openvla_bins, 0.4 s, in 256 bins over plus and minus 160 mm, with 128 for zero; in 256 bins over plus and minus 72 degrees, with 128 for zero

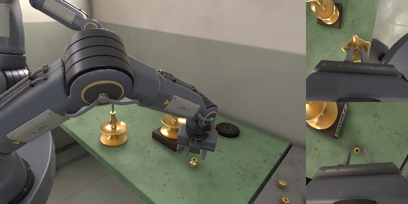R 140 172 714, 9 69 72, 95 16 -27, 40. L -150 -33 786, 25 95 18, -66 30 -69, 20. Base. Camera 510, 4 -90 -43

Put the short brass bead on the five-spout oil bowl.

128 128 128 128 128 128 94 128 133 130 128 128 128 0 128 128 128
